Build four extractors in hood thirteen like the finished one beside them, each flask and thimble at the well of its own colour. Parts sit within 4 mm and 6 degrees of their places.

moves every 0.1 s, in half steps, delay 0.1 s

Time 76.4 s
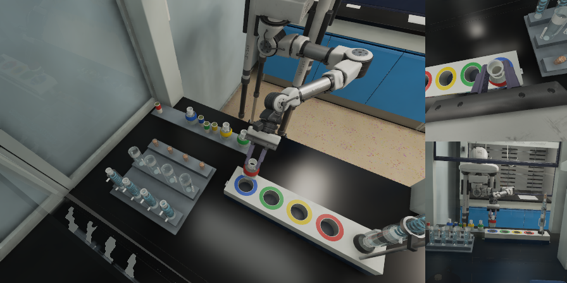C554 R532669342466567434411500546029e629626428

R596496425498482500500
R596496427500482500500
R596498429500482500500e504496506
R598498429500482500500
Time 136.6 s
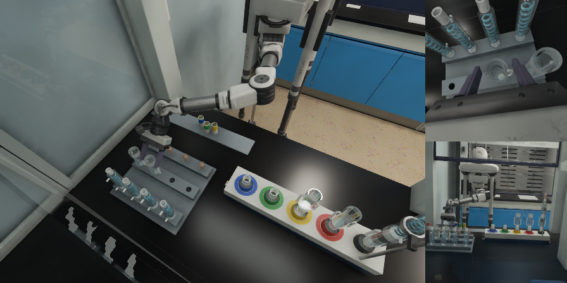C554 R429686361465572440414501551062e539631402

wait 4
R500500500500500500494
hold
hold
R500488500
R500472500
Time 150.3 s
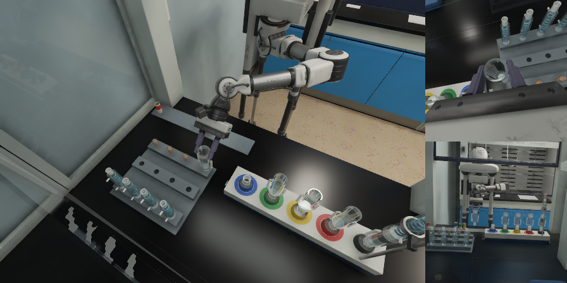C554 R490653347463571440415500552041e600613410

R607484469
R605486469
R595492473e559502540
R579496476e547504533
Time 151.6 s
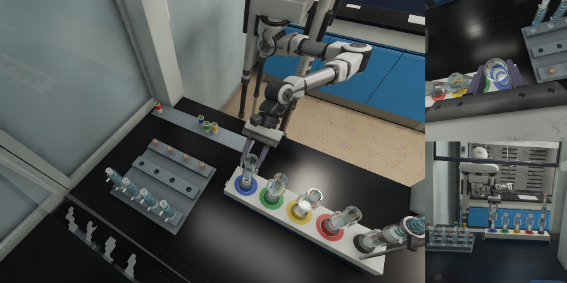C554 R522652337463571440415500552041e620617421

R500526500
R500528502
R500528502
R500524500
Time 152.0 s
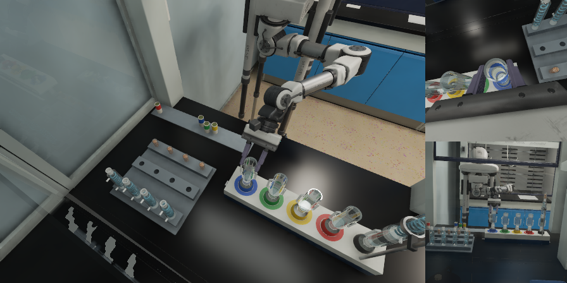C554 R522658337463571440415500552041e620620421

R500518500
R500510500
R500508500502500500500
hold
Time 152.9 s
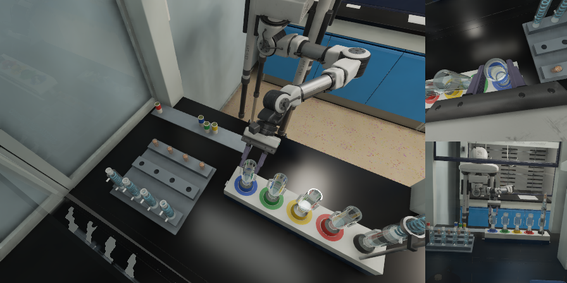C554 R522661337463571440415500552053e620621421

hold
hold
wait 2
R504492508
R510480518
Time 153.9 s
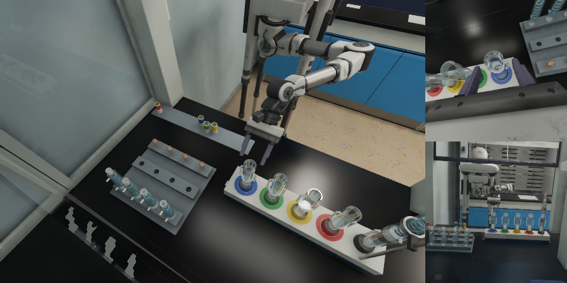C554 R524653348461571441416500555062e625617426

R445502593496530502500
R434514590496536502500
R428522588498538504500
R426524584498540504500
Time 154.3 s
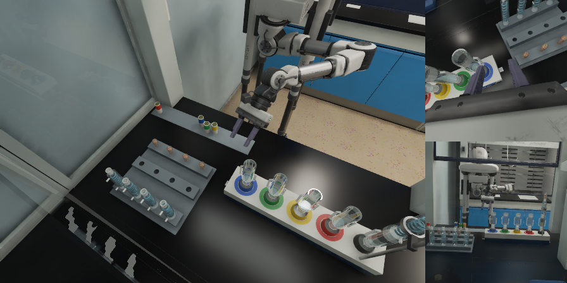C554 R512655366447569450431500573044e627621427

R426528582498540504500e490524484
R426530580498538504500
R426530580498538506500
R424530578498538506500
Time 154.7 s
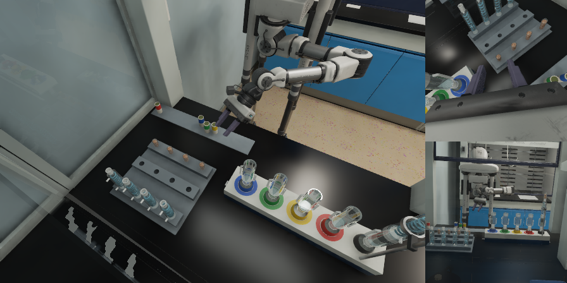C554 R497660383433566465453500589044e624626423

R426532576498538506500
R424532576500538504500
R424534578500538504500
R424534578500538506500
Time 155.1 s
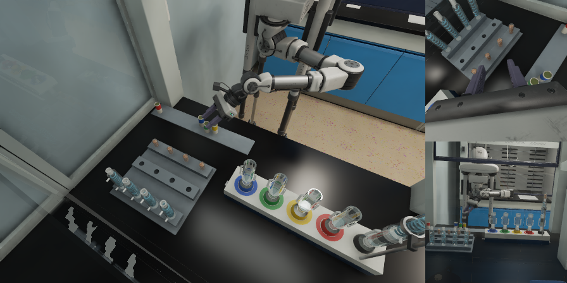C554 R481667399424563484479500598044e616633415

R424536578500538506500
R422534578500538506500e433524460
R422536580500538504500e427526462
R422538580500538504500e421532462
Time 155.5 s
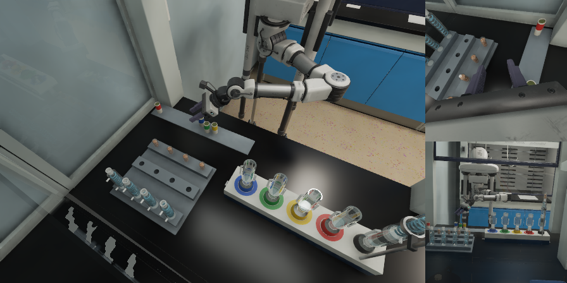C554 R466674415420560505506499600044e603639407

R422536580500538506500e415538468
R422542580502536506500e411544472
R420534580502536506500e405534475
R422540580502534504500e400542481
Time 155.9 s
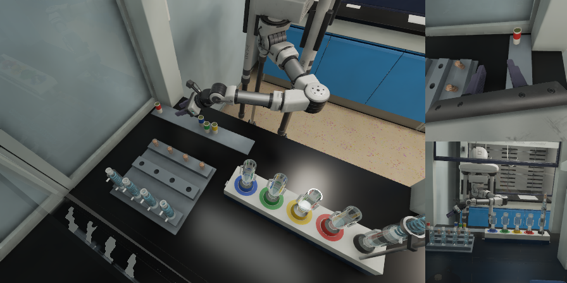C554 R449682432422557527532499595044e584647401

R422538578502532504500
R422540576502528504500
R426538570502522502500
R434534562500516502500
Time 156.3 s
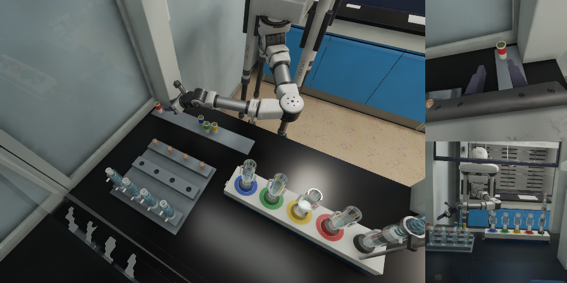C554 R432691449429555544552499586044e564655400

R453526545
R469516525
R486508510
R496502504
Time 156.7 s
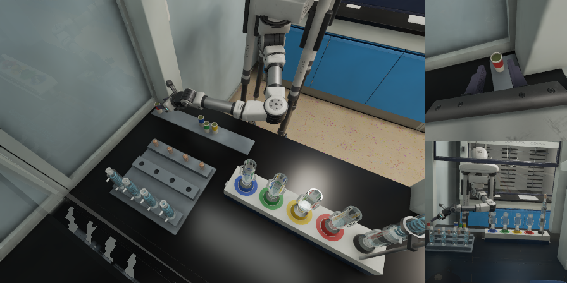C554 R427694454429555545553500584044e554657401

hold
hold
R492506504
R482514512
R471522519
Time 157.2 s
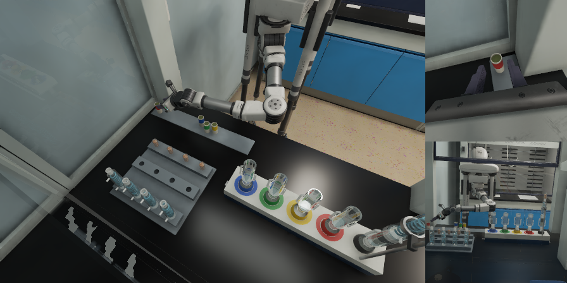C554 R426695455429555545553500585044e552658401

R465526519
R469522519
R478516513
R490508508
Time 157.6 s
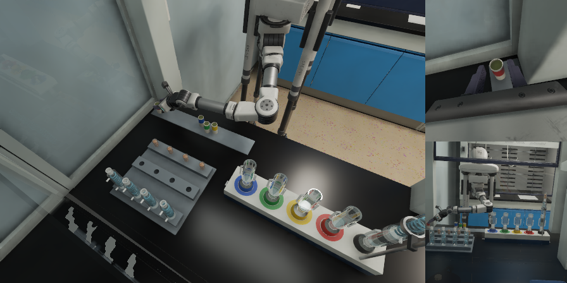C554 R419699459429555545553500585044e546660403

R496504502
hold
R500500498500500500482
hold
hold
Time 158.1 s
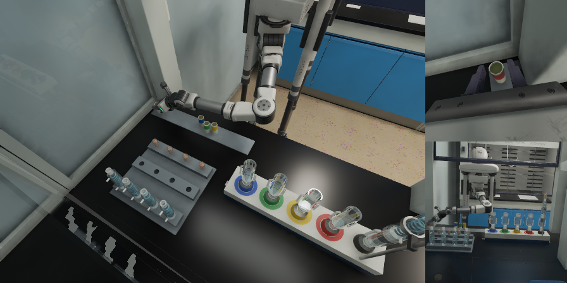C554 R418700459429555545553500585044e545660403

hold
hold
R500500502500500500497
hold
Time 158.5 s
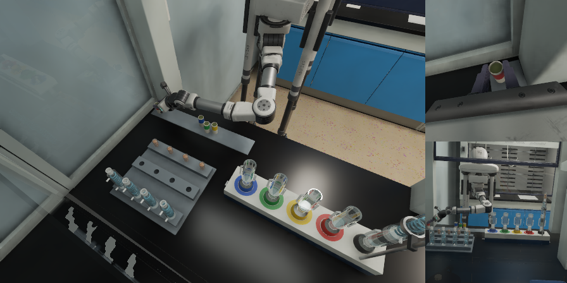C554 R418700459429555545553500585027e545660403

hold
R500500500500500500496
R500500498500500500509
hold
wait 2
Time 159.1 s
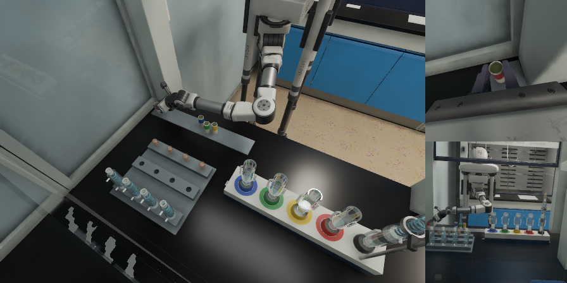C554 R418700459429555545553500585027e545660403

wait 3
R500488500
R502472500
R504450498
R510436490
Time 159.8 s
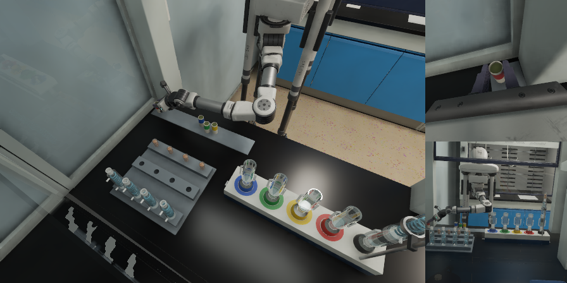C554 R419697459429555545553500585027e545657402

R531430473502494500500
R551432453502488500500
R568438440500482500500
R574444434500478500500
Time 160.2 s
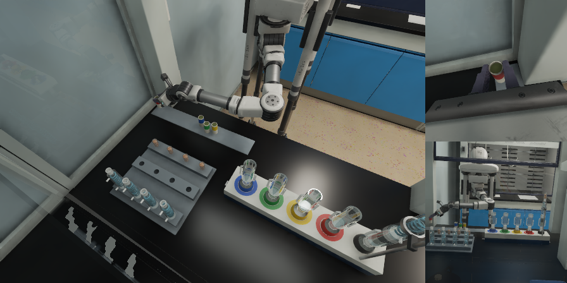C554 R426683452427554541548499588027e557649399

R578452430500474500500
R578454426500474500500
R580456426500472500500
R580460424500472500500
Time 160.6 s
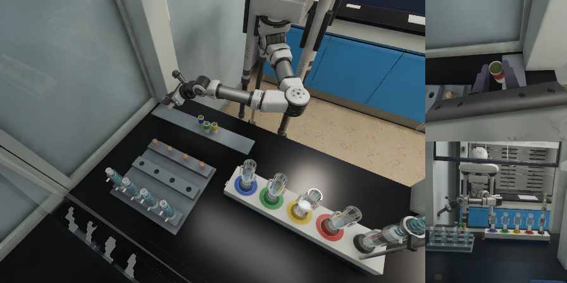C554 R442672437420554527531499595027e579643400

R580462424500472500500
R580464424500472500500
R582464424500470500500
R582466422500470498500
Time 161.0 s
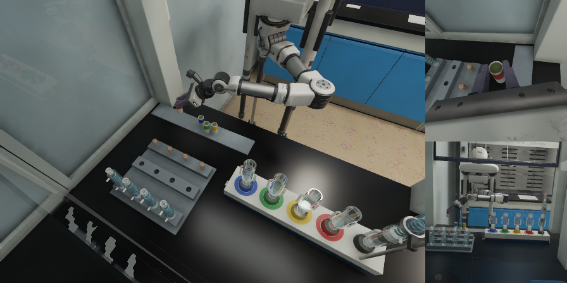C554 R460664420416554507509499600027e599639406

R582466420500470498500
R582468420500470500500
R584470422500470500500
R584468422500470500500
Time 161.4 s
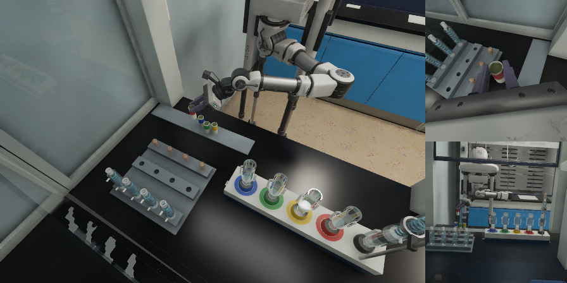C554 R477657404417554490487499599027e616635415

R586470420500470500500e561482552
R586472418500468500500e555478551
R586472418500468500500
R584472420500468500500
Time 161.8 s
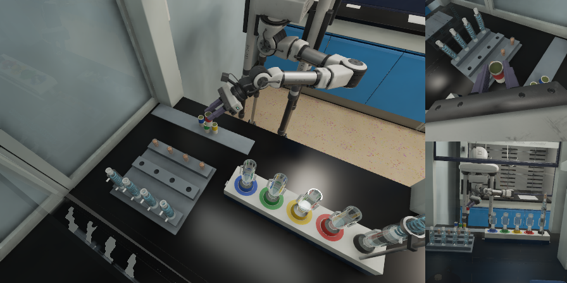C554 R493652389420555474468499595027e628632426

R586472420500470500500
R588474420500468500500
R588474420500468500500
R586476418498468500500
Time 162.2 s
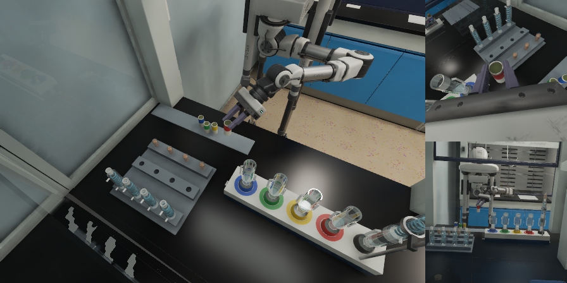C554 R510646373428555457448499585027e635630434

R586476420500470498500
R588478420500470498500
R588478418500468500500
R588480418498468500500
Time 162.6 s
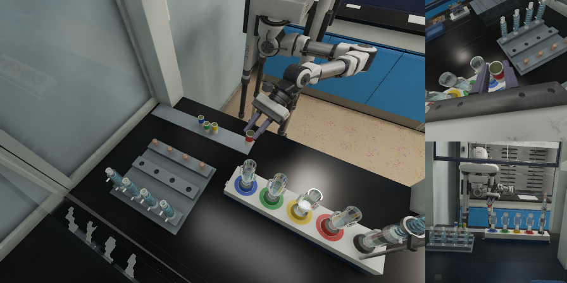C554 R528642356439555443431499572027e638627439

R588480420500468500500
R590480420500470500500
R590482420500470500500e498480502
R588484418498470500500e494476498
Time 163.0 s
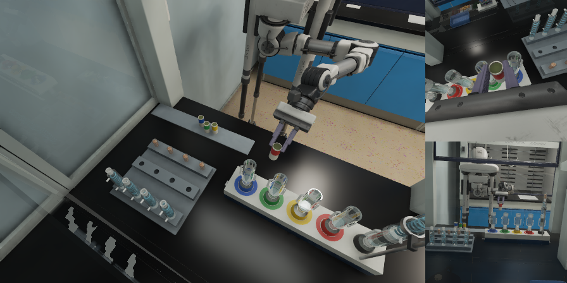C554 R546638339453555431417499556027e638624440

R588486418498470500500e492480494
R588488420500470500500e488488486
R590490420500470500500
R588492420500472498500
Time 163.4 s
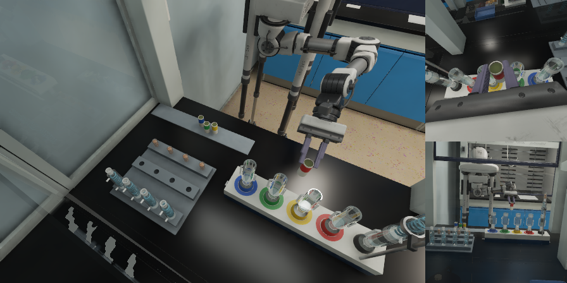C554 R565635322469555423407499537027e636621438

R586496418500474498500
R584500420500476500500
R576506428498482500500
R564512440498488500500
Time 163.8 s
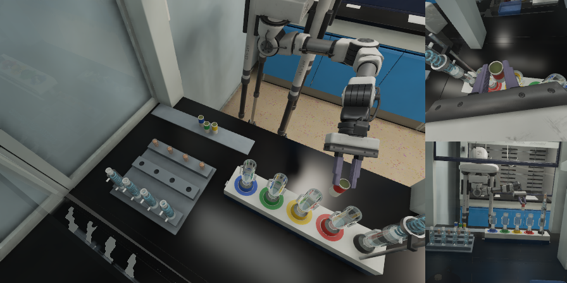C554 R582635306483556419402499520027e631621432

R545514457
R527514473
R512510488
hold
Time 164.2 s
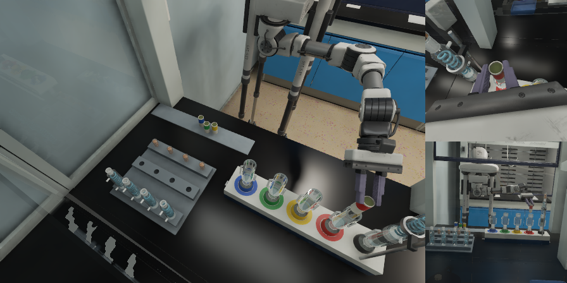C554 R591638298486555418401500517027e630623429

hold
hold
R498508498
R498518498
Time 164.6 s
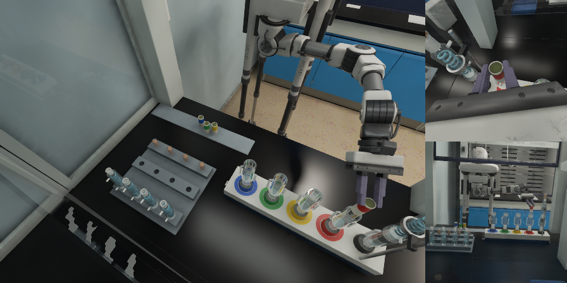C554 R591638298486555418401500517027e630624429

R498530500
R500538500
R500540500
R500540500
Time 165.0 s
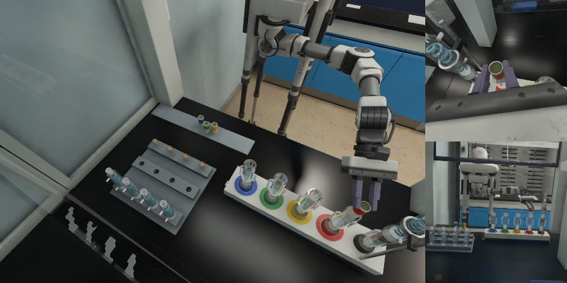C554 R590645298486555418401500517027e630627429

R500536500
R500532500
R500526500
R500518500
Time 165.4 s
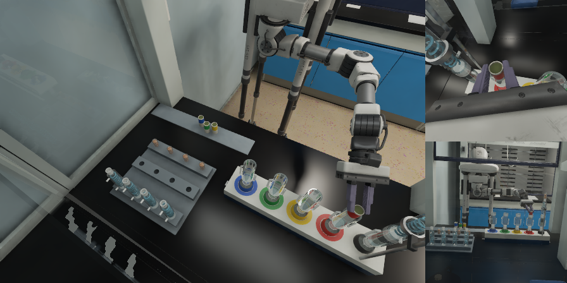C554 R590652298486555418401500517027e631631429

R500508500
hold
hold
R500500500500500498510
R500500500500500498509
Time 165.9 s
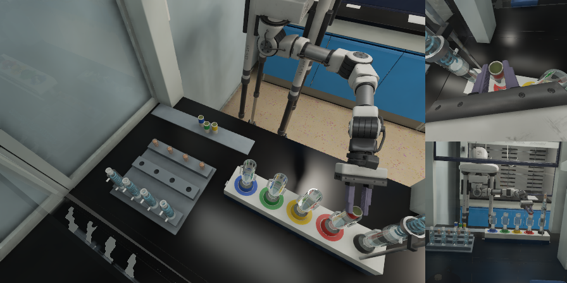C554 R590653298486555418401500517027e631631430

hold
hold
hold
hold
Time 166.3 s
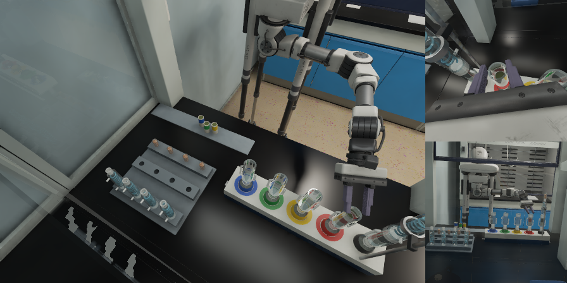C554 R590653298486555418401500517036e631631429

hold
hold
hold
R502494512
R501486526
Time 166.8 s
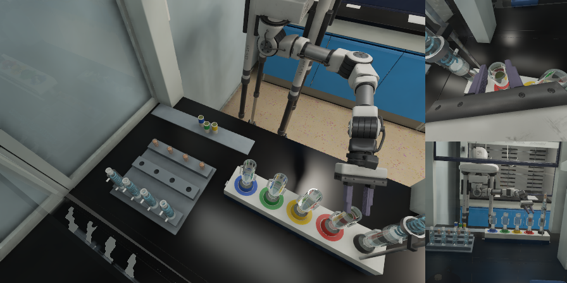C554 R590653298486555418401500517036e631631430

R491482554502502500500
R472488575506506500500
R452500591508512498500
R437512596512518498508e527486543
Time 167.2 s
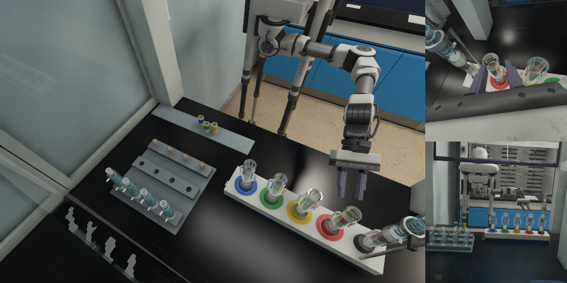C554 R586650312483558420402500521036e637629438

R427520596514522496500e521484537
R423526596516522496500
R421530594516524496500
R419530592516524494500
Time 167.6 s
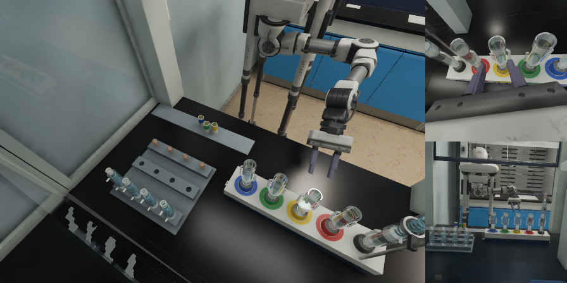C554 R569655334472566430407500537044e641626445

R420530590516524492500
R418532590516524492500
R420532588516526492500
R420532588516526492500
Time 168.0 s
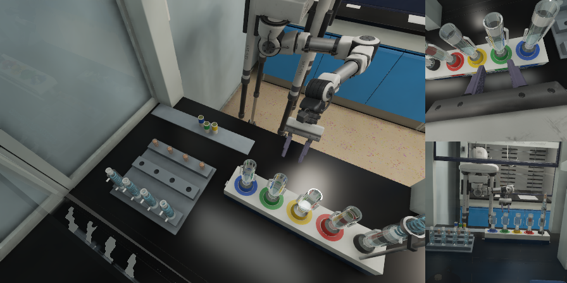C554 R555661350466574441414500551044e641624445

R420532588514524492500
R420532588514524490500
R422532588514524490500
R422532588514526490500
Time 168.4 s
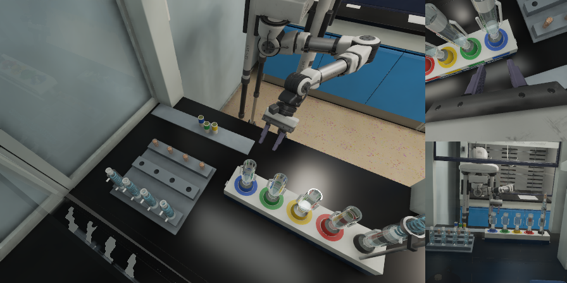C554 R538667368462581455424500565044e638622441

R422532586512524488500
R422532586512524488500
R422532588512524488500
R424532588510524488500
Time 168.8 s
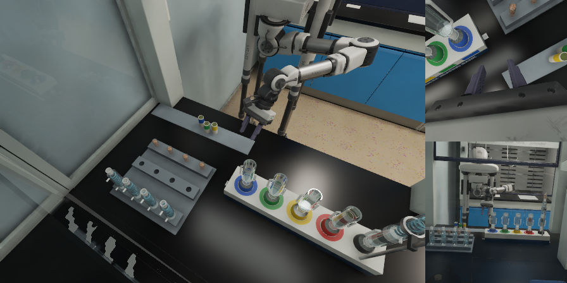C554 R523673386463587469436500577044e631619432

R422532586510522488500
R424532584508522488500
R424534584508520490500
R426536584508518490500
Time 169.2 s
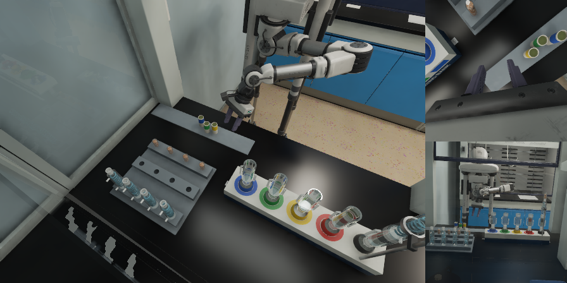C554 R505681406467592481450500586044e617616419

R432536578506516490500
R440538568504512492500
R457532547
R475524527500502500500
